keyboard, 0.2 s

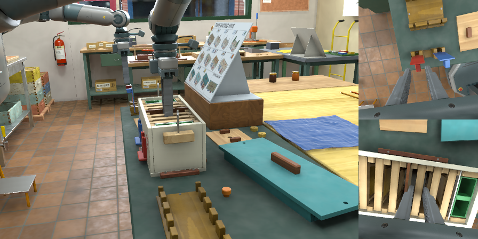R -41 267 945, 0 100 0, 19 0 -98, 22. L -240 255 1474, 3 100 1, 19 0 -98, 36. Base. Camera 393, -1 29 96, 100 3 0

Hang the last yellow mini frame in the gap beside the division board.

R> z9 L> f17 w1 l1
